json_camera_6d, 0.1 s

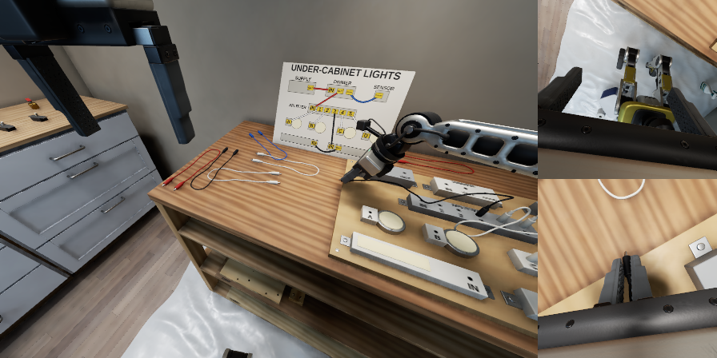R 235 -5 535, -34 48 81, 66 -49 57, 11. L -149 -58 196, 0 75 66, 99 10 -11, 110. Base. Head 8 41. Camera 399, 0 -75 -66
{"right": {"position": [0.235, -0.005, 0.535], "rotation": [-0.666, -0.730, 0.153, 0.664, -0.488, 0.567], "gripper": 0.011}, "left": {"position": [-0.149, -0.058, 0.196], "rotation": [0.146, -0.651, 0.745, 0.989, 0.095, -0.111], "gripper": 0.110}, "base": [0.000, 0.000, 0.000], "head": [0.148, 0.717]}

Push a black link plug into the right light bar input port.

{"right": {"position": [0.256, -0.001, 0.507], "rotation": [-0.504, -0.789, 0.352, 0.840, -0.354, 0.411], "gripper": 0.000}, "left": {"position": [-0.149, -0.058, 0.196], "rotation": [0.146, -0.651, 0.745, 0.989, 0.095, -0.110], "gripper": 0.110}, "base": [0.000, 0.000, 0.000], "head": [0.148, 0.717]}
